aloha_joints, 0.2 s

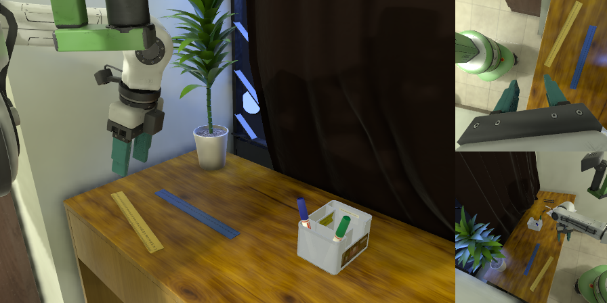R joints -134 98 94 111 -85 -94 45, 359 417 261, -25 10 -96, 38 92 0, 52. Torso joints 456. Camera 556 -260 579, -2 91 -41, 100 2 -2
[-2.331, 1.708, 1.645, 1.945, -1.481, -1.645, 0.787, 0.55, 0.456]

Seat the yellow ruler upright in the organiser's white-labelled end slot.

[-2.320, 1.685, 1.726, 1.876, -1.333, -1.593, 0.961, 0.55, 0.456]
